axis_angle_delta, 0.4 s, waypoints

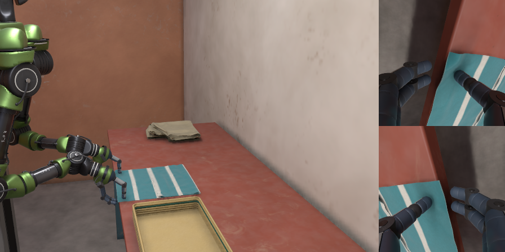R 395 -126 803, 46 -6 -89, -87 15 -46, 26, tips 0 -22 144, 12 20 145, -12 20 145. L 393 139 803, 46 7 -89, 87 17 46, 32, tips 0 26 145, 12 -23 146, -12 -23 146. Base. Camera 335 -1620 1539, 23 93 -28, 97 -24 0

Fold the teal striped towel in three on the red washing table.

right position: -0.7 -0.1 -0.2; rotation: -0.17 -0.98 -0.06 8.2; gripper: 2.0; thumb: 0.0 0.3 0.1; index: 0.0 -0.4 0.1; middle: 0.0 -0.4 0.0
left position: -0.7 0.0 -0.1; rotation: 0.20 -0.98 0.01 8.4; gripper: 2.0; thumb: 0.0 -0.7 0.0; index: 0.0 0.6 0.0; middle: 0.0 0.6 0.0
